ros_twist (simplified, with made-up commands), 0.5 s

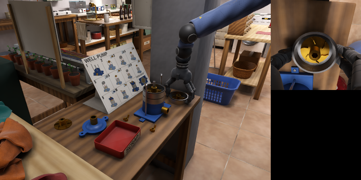R 207 -843 25, 0 0 -100, -63 78 0, 102, tips 0 -66 177, 15 58 178, -15 57 178. Base. Camera 682 -1 554, -23 -86 -46, -97 26 -1

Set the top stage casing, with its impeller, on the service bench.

twist: {linear: {x: 0.002, y: 0.001, z: 0.080}, angular: {x: 0.00, y: 0.00, z: 0.00}}
gripper: {position: 0.123}
thumb: {thumb_x: 0.000, thumb_y: -0.016, thumb_z: 0.000}
index: {index_x: 0.000, index_y: 0.028, index_z: 0.000}
middle: {middle_x: 0.000, middle_y: 0.033, middle_z: 0.000}
cmd_vel: {linear: {x: 0.000, y: 0.000}, angular: {z: 0.000}}
